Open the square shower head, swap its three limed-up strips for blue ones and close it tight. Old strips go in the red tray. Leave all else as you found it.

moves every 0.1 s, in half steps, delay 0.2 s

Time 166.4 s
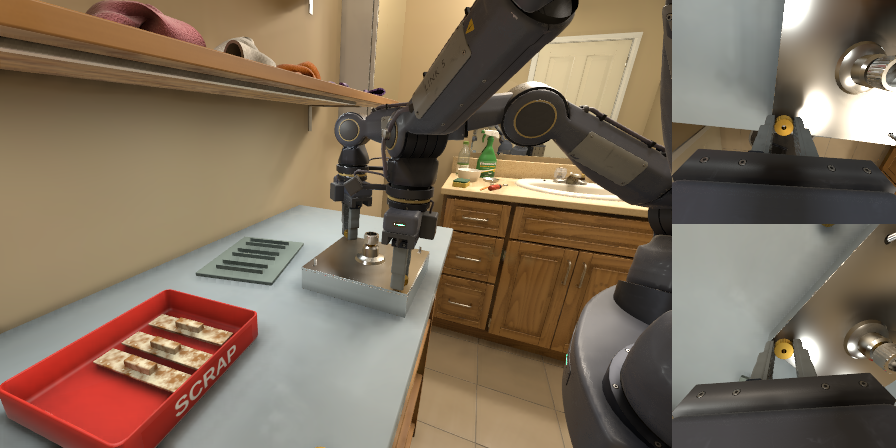C518 R513562415500600500526500403024e586493387 L531561361500600500547500588025e547459297

hold
hold
R503500500500490500500 L501500502500490500500
R503500500500450500500 L503500500500450500500
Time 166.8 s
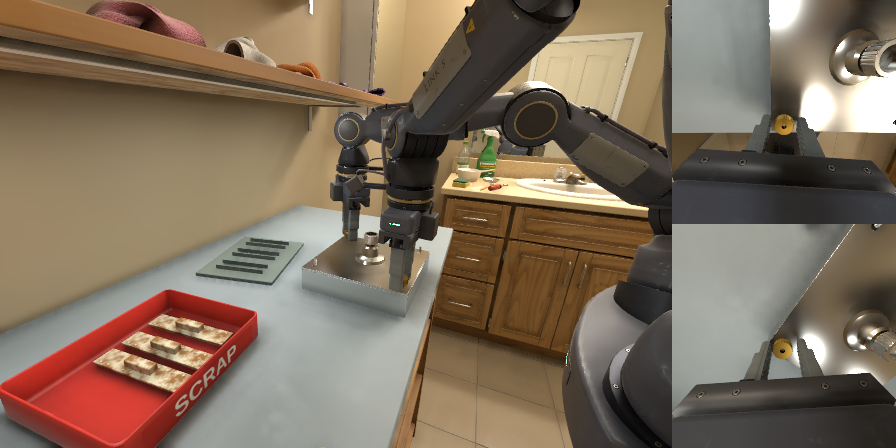C518 R513562414500600500524500403034e586493387 L532561361500600500549500587035e547459297

R503498500500406500500 L503498500500406500500
R503496500498384501500 L503498500500382500500
R504498502498382501500 L502498499500380500500
R504500502500378500500 L503498500500380500500
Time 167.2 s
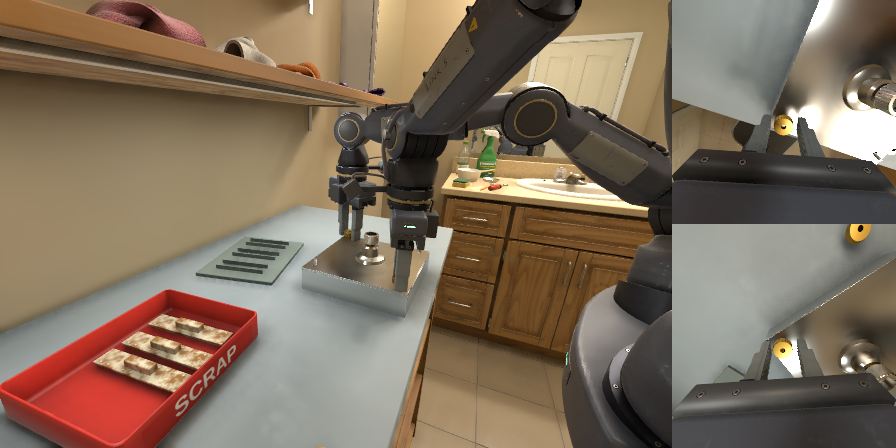C518 R513562414500600500580500440034e587493389 L532562361500600500482500598035e549458299

R503498500500378500500 L503498500500378500500
R502498499500380500500 L503498500499380498500
R503498500500380500500 L502498499499380498500
R503498500500380500500 L502500499500380500500
